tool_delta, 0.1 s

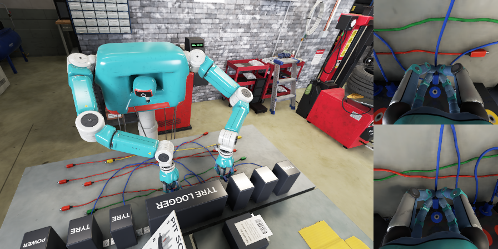R -26 730 494, 14 99 -9, 87 -17 -46, 12, tips 0 -10 120, 9 0 119, 0 15 122, -16 0 122. L 218 731 579, 5 99 -14, 41 11 91, 12, tips 0 10 121, 9 0 120, 0 -15 123, -16 0 123. Base. Camera 1591, 3 60 80, 100 -6 0

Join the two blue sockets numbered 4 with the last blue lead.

R491510502501501499488t500507496i488500493m500481490r520500489 L491490503500500500488t500495497i491500495m500514493r515500493 B500500500
